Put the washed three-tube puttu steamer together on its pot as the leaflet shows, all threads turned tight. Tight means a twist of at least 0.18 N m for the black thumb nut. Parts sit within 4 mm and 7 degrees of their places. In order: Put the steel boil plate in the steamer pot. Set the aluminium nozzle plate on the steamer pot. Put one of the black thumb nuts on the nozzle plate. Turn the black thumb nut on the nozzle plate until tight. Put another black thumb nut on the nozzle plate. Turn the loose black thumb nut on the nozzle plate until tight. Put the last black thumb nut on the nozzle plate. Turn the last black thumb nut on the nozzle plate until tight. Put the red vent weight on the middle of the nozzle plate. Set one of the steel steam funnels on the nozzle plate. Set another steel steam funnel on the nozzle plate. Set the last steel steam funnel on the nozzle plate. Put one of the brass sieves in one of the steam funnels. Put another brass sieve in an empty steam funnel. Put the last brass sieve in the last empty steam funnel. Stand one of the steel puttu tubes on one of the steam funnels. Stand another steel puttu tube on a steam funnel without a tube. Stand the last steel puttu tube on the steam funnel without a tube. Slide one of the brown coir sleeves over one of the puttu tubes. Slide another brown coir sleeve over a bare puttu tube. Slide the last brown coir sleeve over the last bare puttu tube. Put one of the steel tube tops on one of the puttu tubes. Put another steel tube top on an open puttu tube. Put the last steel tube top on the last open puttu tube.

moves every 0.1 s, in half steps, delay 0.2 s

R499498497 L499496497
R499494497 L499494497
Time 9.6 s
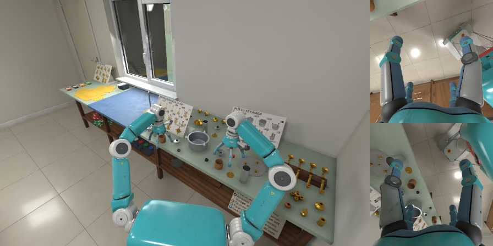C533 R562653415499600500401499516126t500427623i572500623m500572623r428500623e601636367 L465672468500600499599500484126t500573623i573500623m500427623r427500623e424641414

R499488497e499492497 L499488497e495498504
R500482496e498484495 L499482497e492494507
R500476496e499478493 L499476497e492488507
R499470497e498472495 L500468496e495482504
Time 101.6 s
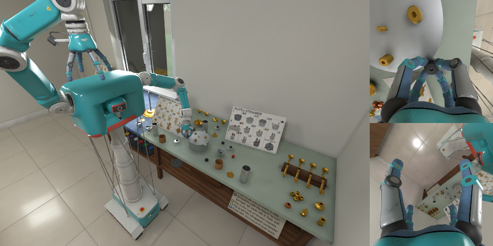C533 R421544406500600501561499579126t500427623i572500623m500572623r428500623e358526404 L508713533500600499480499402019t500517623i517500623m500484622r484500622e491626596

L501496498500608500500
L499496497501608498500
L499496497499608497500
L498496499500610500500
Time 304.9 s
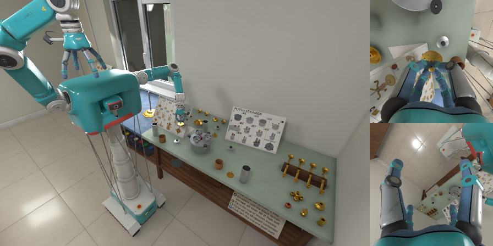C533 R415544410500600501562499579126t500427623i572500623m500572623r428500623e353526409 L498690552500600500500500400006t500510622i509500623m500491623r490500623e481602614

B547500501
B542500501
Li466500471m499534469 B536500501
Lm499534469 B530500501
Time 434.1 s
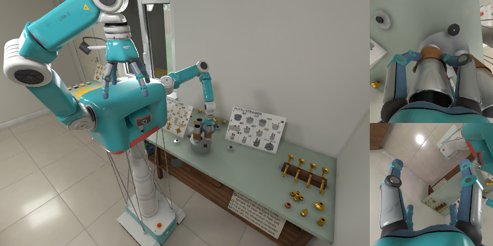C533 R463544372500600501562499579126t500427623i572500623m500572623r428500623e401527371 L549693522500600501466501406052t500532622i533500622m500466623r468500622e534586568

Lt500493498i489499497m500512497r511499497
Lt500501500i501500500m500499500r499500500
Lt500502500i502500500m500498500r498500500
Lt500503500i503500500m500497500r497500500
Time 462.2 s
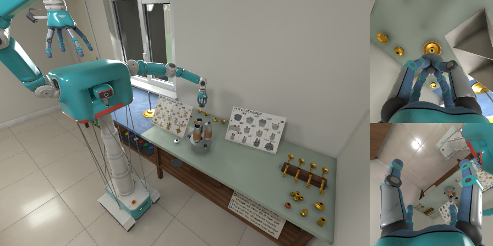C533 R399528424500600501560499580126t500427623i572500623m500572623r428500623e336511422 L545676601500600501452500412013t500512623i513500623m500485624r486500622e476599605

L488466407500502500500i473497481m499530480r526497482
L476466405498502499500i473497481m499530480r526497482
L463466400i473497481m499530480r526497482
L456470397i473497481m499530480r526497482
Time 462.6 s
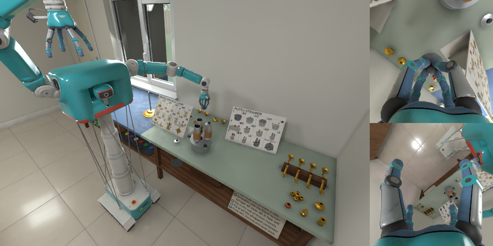C533 R399528424500600501560499580126t500427623i572500623m500572623r428500623e336511422 L545670580500600500451500413013t500512623i513500623m500485624r486500622e479595601

L453474398i473497481m499530480r526497482
L459484408i473497481m499530480r526497482
L466498427i473497481m499530480r526497482
L476508451i473497481m499530480r527497481
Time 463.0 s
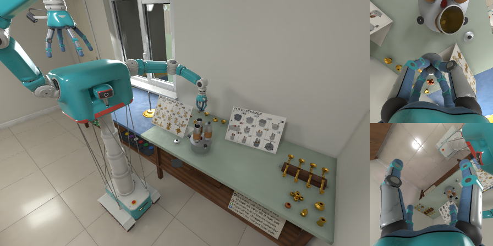C533 R399528424500600501560499580126t500427623i572500623m500572623r428500623e336511422 L536663558501600500451500413013t500512623i513500623m500485624r486500622e480591600

L486514475i473497481m499530480r527497481
L494512490i473497481m499530480r527497481
L496504498i473497481m499530480r526497481
L497500501i473497481m499530480r527497481
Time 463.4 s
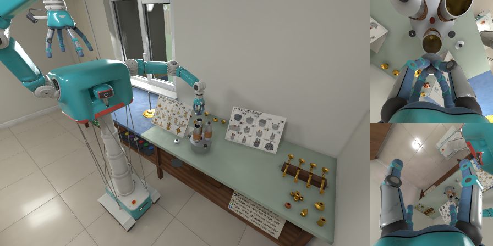C533 R399528424500600501560499580126t500427623i572500623m500572623r428500623e336511422 L531665546500600500451500413013t500512623i513500623m500485624r486500622e481593596

Li473497481m499530480r526497482
Li473497481m499530480r526497482
Li473497481m499530480r526497482
Li473497481m499530480r526497482
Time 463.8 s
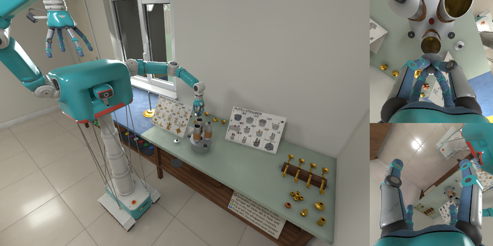C533 R399528424500600501560499580126t500427623i572500623m500572623r428500623e336511422 L531666546500600500451500413013t500512623i513500623m500485624r486500622e481593596

Li473497481m499530480r526497482
Li473497481m499530480r526497482
Li473497481m499530480r526497482
L497496501i473497480m499530479r526497481
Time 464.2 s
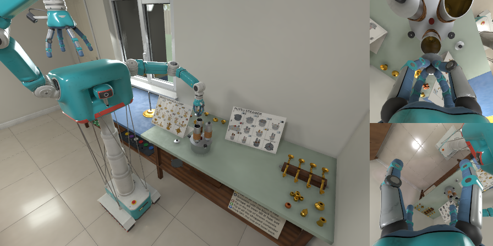C533 R399528424500600501560499580126t500427623i572500623m500572623r428500623e336511422 L531666546500600500451500413013t500512623i513500623m500485624r486500622e481593596

Li473497481m499530479r526497481
Li473497481m499530479r526497481
L499496502i473497481m499530479r526497481
L501496498i473497481m499530479r526497481
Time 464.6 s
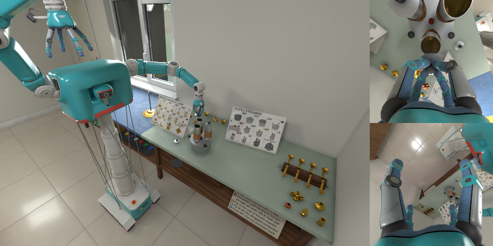C533 R399528424500600501560499580126t500427623i572500623m500572623r428500623e336511422 L531666546500600500451500413013t500512623i513500623m500485624r486500622e481593596

L504498484i473497481m499530479r526497481
L508502468i473497481m499530479r526497481
L508504468i473497481m499530479r526497481
L506506476i473497481m499530479r526497481
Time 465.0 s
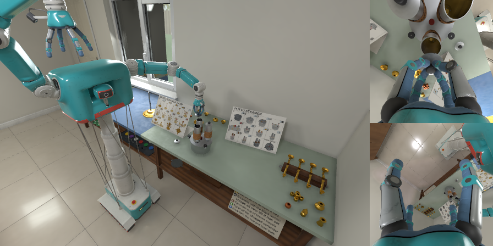C533 R399528424500600501560499580126t500427623i572500623m500572623r428500623e336511422 L531666545500600500451500413013t500512623i513500623m500485624r486500622e482594594

L504506488500500500500i473497481m499530479r526497481
L500508496i473497481m499530479r526497481
L498508499t500482489i473497481m499530479r526497481
L497512501i473497481m499530479r526497481
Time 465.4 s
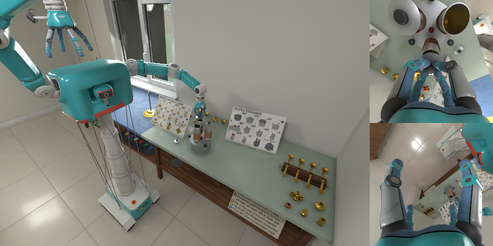C533 R399529424500600501560499580126t500427623i572500623m500572623r428500623e336511422 L533668539500600500451500413013t500512623i513500623m500485624r486500622e483596588

L499518502i473497481m499530479r526497481
L499522502i473497481m499530479r526497481
L499512502i473497481m499530479r526497481
L497502501i473497481m499530479r526497481
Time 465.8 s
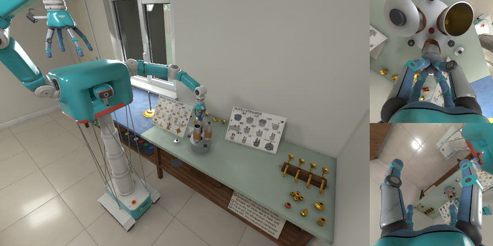C533 R399528424500600501560499580126t500427623i572500623m500572623r428500623e336511422 L533671539500600500451500413013t500512623i513500623m500485624r486500622e483598587

Li473497481m499530479r527497481
Lt500480488i471497480m499532478r528497480
Lt500484490i476498484m499526483r523498484
Lt500494498i491499496m500510496r509499496
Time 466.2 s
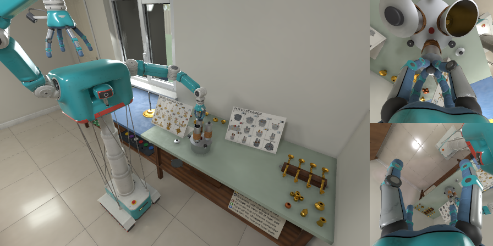C533 R399528424500600501560499580126t500427623i572500623m500572623r428500623e336511422 L533673539500600500451500413013t500512623i513500623m500485623r486500622e483599587

Lt500501500i501500500m500499500r499500500
Lt500502500i502500500m500498500r498500500
Lt500503500i503500500m500497500r497500500
Lt500504499i504500499m500497499r496500499
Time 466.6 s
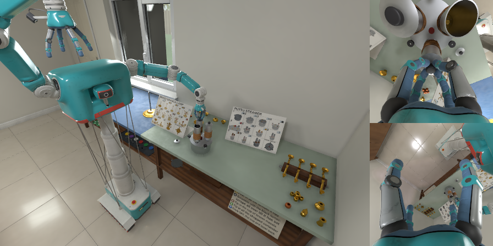C533 R399528424500600501560499580126t500427623i572500623m500572623r428500623e336511422 L533673539500600500451500413015t500513624i514500624m500484624r485500623e483599587

Lt500513499i512500499m500488499r488500500
Lt500513499i512500499m500485499r488500500
Li509500500m500490500r492500501
Lt500504500m500497500
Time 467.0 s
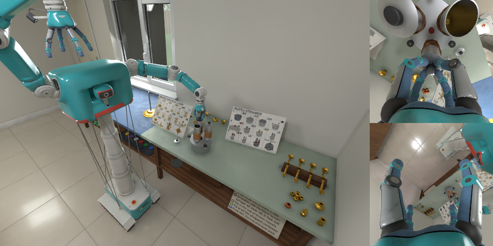C533 R399528424500600501560499580126t500427623i572500623m500572623r428500623e336511422 L533674539500600500451500413026t500519623i519500623m500480623r480500622e483599587

hold
hold
Lm500501500
hold
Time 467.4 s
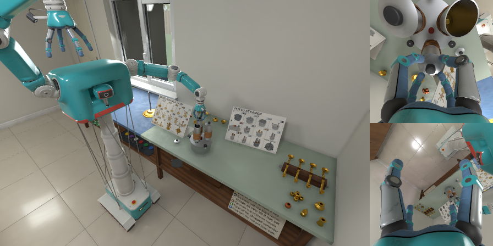C533 R399528424500600501560499580126t500427623i572500623m500572623r428500623e336511423 L533674539500600500451500413044t500528623i527500623m500471623r472500623e483599587

L500494500
L500482500
L497468501
L492452502
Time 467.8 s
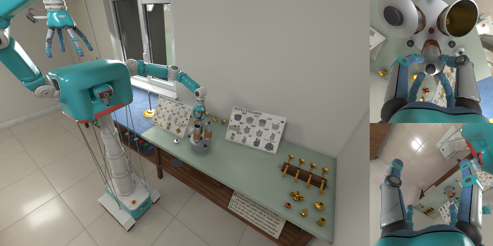C533 R399528424500600501560499580126t500427623i572500623m500572623r428500623e336511423 L533673539500600500451500413044t500528623i528500623m500471623r472500623e483599587

L484442505500498500500
L465452506500496500500
L443470508500496500500
L424496511499492502500
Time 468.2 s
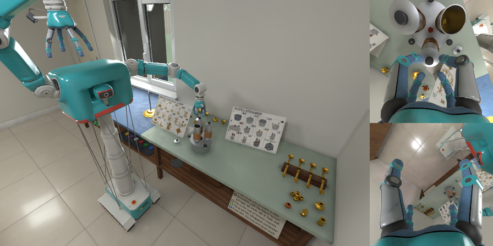C533 R399528424500600501560499580126t500427623i572500623m500572623r428500623e336511422 L532664539500600500451500413044t500528623i528500623m500471623r472500623e483594590

L412516512499488502500
L409532513500488500500
L412544512499486502500
L420558509499484502500e491512518
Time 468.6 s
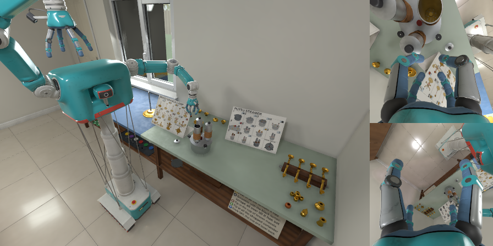C533 R399528424500600501560499580126t500427623i572500623m500572623r428500623e336511422 L516663541500600500457500410044t500528623i528500623m500471623r472500623e480590601

L430568508500482500500
L442576507500482500500
L451584507499484502500
L460594506499486502500
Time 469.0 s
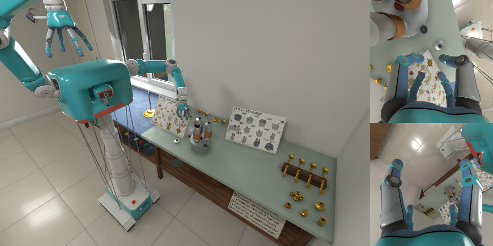C533 R399528424500600501560499580126t500427623i572500623m500572623r428500623e336511422 L499675543500600500468500405044t500528623i528500623m500471623r472500623e477592606

L468602505500486500500
L476608503500488500500
L483606502498492499500
L489590503498496499500
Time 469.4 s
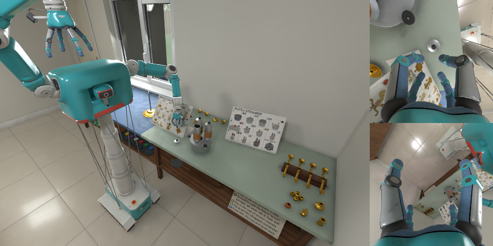C533 R399528424500600501560499580126t500427623i572500623m500572623r428500623e336511422 L490697544499600500479500402044t500528623i528500623m500471623r472500623e475605604

L494570503
L497546501
L497526501
L499512502
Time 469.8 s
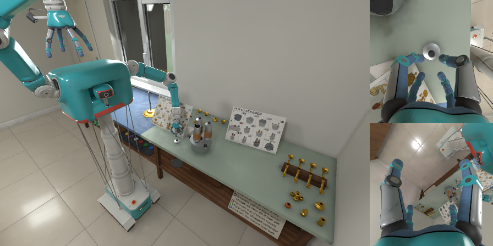C533 R399528424500600501560499580126t500427623i572500623m500572623r428500623e336511422 L487717545499600500483499401044t500528623i528500623m500471623r472500623e472618599

hold
L500498500
hold
hold
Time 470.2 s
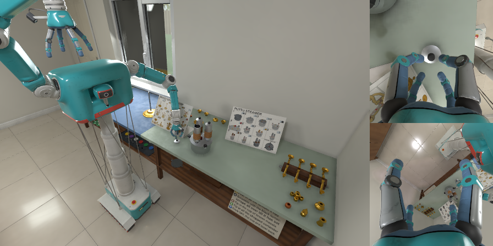C533 R399528424500600501560499580126t500427623i572500623m500572623r428500623e336511422 L487721545500600500483499401044t500528623i528500623m500471623r472500623e472621598

L499506502
L496516503501498498500
L496528503
L498536504
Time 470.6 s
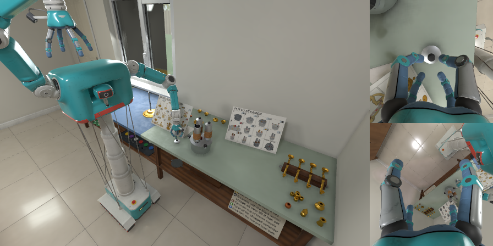C533 R399528424500600501560499580126t500427623i572500623m500572623r428500623e336511422 L487722545500600499483499401044t500528623i528500623m500471623r472500623e471621598

L498538504
L499534502
L500520500
L498506499
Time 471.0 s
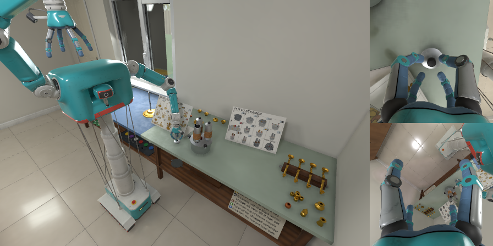C533 R399528424500600501560499580126t500427623i572500623m500572623r428500623e336511422 L487730545500600500484500401044t500528623i528500623m500471623r472500623e470626595

hold
hold
hold
Lt500495500i496500500m500504500r505500500
